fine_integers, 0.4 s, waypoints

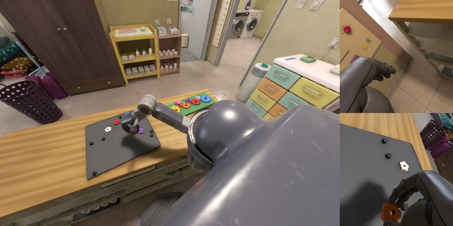R 468 -192 886, 0 0 -100, 88 48 0, 28, tips 15 22 125, 24 65 125, 6 66 126, -10 41 57, -21 40 52. L 331 410 875, 0 0 -100, -87 -50 0, 96, tips 15 12 123, 21 -106 124, 4 -106 125, -13 -107 122, -28 -104 102. Base. Head -50 48. Camera 83 -60 1420, 43 -51 -74, -76 -65 0
46781,-19234,88571,-15991,-27039,6,2783,1515,2239,12463,2382,6456,12537,622,6586,12553,-987,4105,5702,-2133,3996,5214,33121,41048,87527,-27204,15676,61,9600,1505,1200,12308,2110,-10568,12423,401,-10621,12529,-1254,-10689,12155,-2815,-10438,10222,0,0,0,-8652,8346

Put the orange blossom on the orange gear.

48569,-25450,90870,-18948,-25056,14,1267,1715,3838,12062,2265,5775,12348,614,5834,12305,-979,4268,5557,-2137,4097,5133,33136,41025,87516,-27205,15675,63,9600,1504,1200,12308,2111,-10567,12423,401,-10621,12530,-1255,-10690,12155,-2815,-10437,10222,-6,13,1,-8648,8346
